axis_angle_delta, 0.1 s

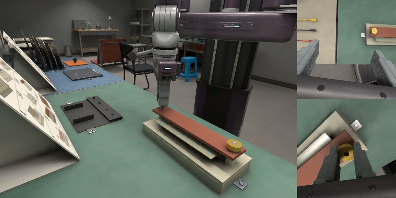R 323 -45 107, 0 0 -100, -71 -70 0, 27. L 301 379 352, 53 -23 -82, -40 -92 -1, 94. Base. Camera 749 232 324, -73 -56 -39, -62 79 2

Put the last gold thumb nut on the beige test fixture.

right position: 0.1 0.0 -0.5; gripper: 1.9
left position: 0.0 0.0 0.0
base: 0.0 0.0 0.0
